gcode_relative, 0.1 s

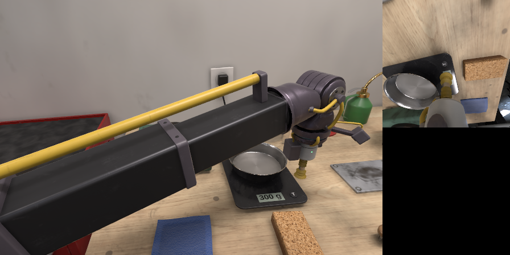R 814 288 82, 0 0 -100, 0 -100 0, 40. Camera 562 -93 431, 5 88 -48, 100 -8 -5

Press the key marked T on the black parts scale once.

G4 P0
